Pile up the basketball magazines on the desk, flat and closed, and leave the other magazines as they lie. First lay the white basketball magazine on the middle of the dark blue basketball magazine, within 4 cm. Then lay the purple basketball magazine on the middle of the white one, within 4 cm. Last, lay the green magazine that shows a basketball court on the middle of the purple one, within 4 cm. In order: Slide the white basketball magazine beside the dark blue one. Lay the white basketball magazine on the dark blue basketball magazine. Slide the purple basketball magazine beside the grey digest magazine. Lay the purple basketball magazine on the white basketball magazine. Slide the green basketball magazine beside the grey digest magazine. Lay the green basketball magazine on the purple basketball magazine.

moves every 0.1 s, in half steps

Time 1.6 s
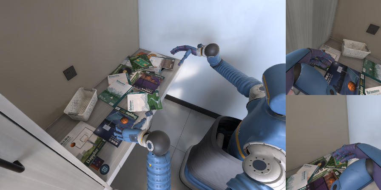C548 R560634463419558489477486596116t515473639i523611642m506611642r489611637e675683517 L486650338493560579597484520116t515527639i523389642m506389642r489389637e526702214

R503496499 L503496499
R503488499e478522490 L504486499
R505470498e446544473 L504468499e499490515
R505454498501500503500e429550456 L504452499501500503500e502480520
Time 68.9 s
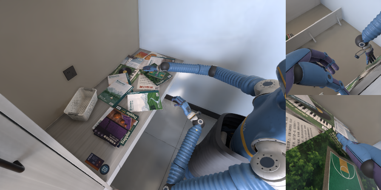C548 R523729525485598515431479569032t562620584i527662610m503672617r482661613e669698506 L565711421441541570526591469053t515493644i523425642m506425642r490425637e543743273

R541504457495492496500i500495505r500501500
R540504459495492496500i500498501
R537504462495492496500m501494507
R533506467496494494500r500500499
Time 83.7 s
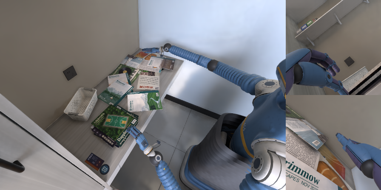C548 R522711587464592517417460540031t562620584i527661611m504672617r482660616e667685511 L481710355428528563521596482052t513497643i523431642m506430642r490430638e587755221

R501496498 L544502422496492494500t500524493i500490500m500490500r500490500
L519498403494486487500t501514496i500489500m500489500r500490500
L502496391493482485500t501509498i500489500m500489500r500490500e502414384
L499498389492480487500t501505502i500489500m500489500r500489500e506410392
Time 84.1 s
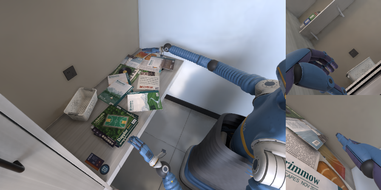C548 R522711587464592517417460540031t562620584i527661611m504672617r482660616e667686511 L485711335425537555531593480080t515512640i523417642m506416642r490416638e593743201

L495498388490480486500t501506501i500489500m500489500r500489500e511410402
L495498388491480484500t500508500i500489500m500489500r500489500e517410410
L495498388491480484500t500510498i500490500m500490500r500489500e520410418
L495498388492480487500t500510497i500490500m500490500r500489500e526412426
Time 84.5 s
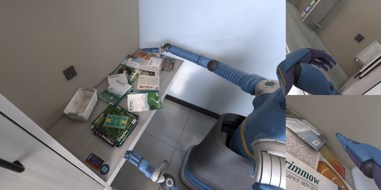C548 R522711587464592517417460540031t562620584i527661611m504672617r482660616e667685511 L483712311423548542543588479103t515521641i523403642m506403642r490402638e597723181

L494498390492480487500t500508497i500490500m500489500r500489500
L493498392490480486500i500489500m500489500r500490500
L494496409491484488500i500492500m500492500r500492500e526434456
L497496431494488492500e521454471
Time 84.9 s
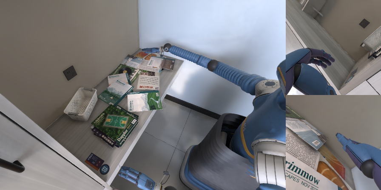C548 R522711587464592517417460540031t562620584i527661611m504672617r482660616e666686511 L482712290424557530553582480116t515527638i523390642m506390642r489389638e604707168

L497498459498492495500
R503496499
hold
hold
hold
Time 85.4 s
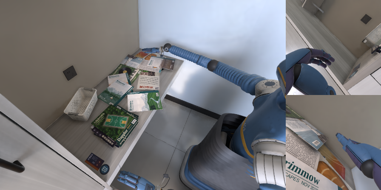C548 R522711587464592517417460540031t562620584i527661611m504672617r482660616e667686511 L482712287424559528555581480116t515527638i523390642m506390642r489388638e606704166

hold
R500496500
hold
hold
R503496499
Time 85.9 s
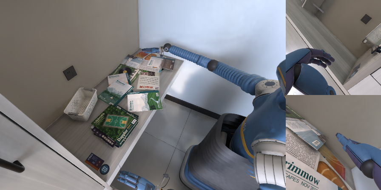C548 R522711587464592517417460540031t562620584i527661611m504672617r482660616e666686511 L482712287424559528555581480116t515527638i523390642m506390642r489388638e606704166

L503496499
hold
hold
hold
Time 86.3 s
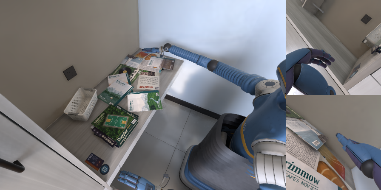C548 R522711587464592517417460540031t562620584i527661611m504672617r482660616e666686511 L482712287424559528555581480116t515527638i523390642m506390642r489388638e606704166

hold
hold
hold
hold
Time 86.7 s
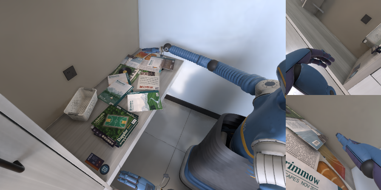C548 R522711587464592517417460540031t562620584i527661611m504672617r482660616e666686511 L482712287424559528555581480116t515527638i523390642m506390642r489388638e606704166

done
